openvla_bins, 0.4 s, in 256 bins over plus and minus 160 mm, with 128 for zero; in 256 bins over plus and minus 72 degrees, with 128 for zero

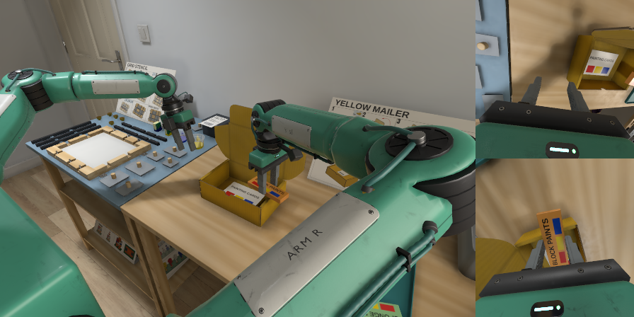R 86 76 717, 3 85 52, -71 38 -59, 39. L -173 -40 863, 24 89 38, 78 6 -62, 51. Base. Camera 562, -2 -85 -53

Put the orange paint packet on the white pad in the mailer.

70 105 172 128 115 120 71 128 128 128 128 128 128 117 128 128 128
